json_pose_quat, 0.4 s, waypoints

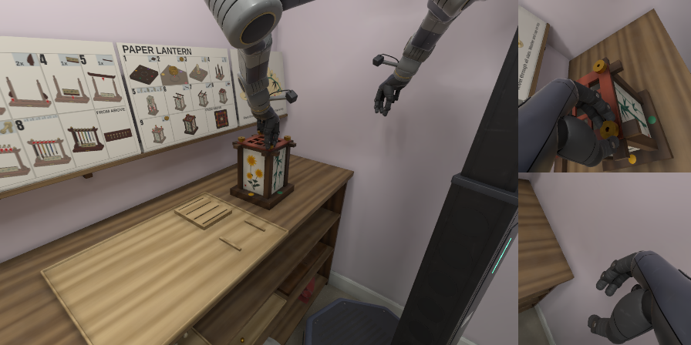R 303 -198 327, 0 0 -100, 83 -56 0, 34, tips 15 23 125, 24 71 126, 6 71 125, -10 40 67, -21 39 60. L 410 224 233, 0 1 -100, -58 82 1, 17, tips 16 -31 124, 24 -63 125, 5 -63 125, -10 -40 58, -21 -40 53. Base. Camera -255 693 498, 76 -49 -41, -53 -85 3
{"right": {"position": [0.303, -0.198, 0.327], "rotation": [0.002, 0.883, 0.469, 0.000], "gripper": 0.034, "thumb": [0.015, 0.023, 0.125], "index": [0.024, 0.071, 0.126], "middle": [0.006, 0.071, 0.125], "ring": [-0.010, 0.040, 0.067], "little": [-0.021, 0.039, 0.060]}, "left": {"position": [0.410, 0.224, 0.233], "rotation": [0.001, 0.302, -0.953, -0.003], "gripper": 0.017, "thumb": [0.016, -0.031, 0.124], "index": [0.024, -0.063, 0.125], "middle": [0.005, -0.063, 0.125], "ring": [-0.010, -0.040, 0.058], "little": [-0.021, -0.040, 0.053]}, "base": [0.000, 0.000, 0.000]}

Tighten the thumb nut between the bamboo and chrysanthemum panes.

{"right": {"position": [0.303, -0.198, 0.328], "ring": [-0.010, 0.041, 0.066]}, "left": {"position": [0.410, 0.223, 0.233], "rotation": [0.003, -0.039, -0.999, 0.001], "gripper": 0.002, "thumb": [0.017, -0.051, 0.117], "index": [0.022, -0.053, 0.122], "middle": [0.006, -0.055, 0.121], "ring": [-0.011, -0.042, 0.056], "little": [-0.021, -0.041, 0.052]}, "base": [0.000, 0.000, -0.001]}
